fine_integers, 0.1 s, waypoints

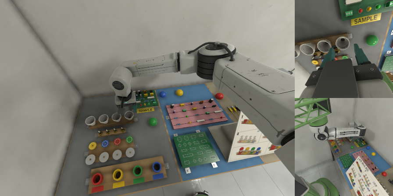R 833 61 119, -1 0 -100, -41 -91 0, 63. Base. Camera 506 153 619, 53 -35 -77, -55 -83 0
83301,6051,11889,-30709,6618,83,6300,0,0,0

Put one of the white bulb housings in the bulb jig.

83620,6118,11035,-30621,6720,82,6300,23,-33,1
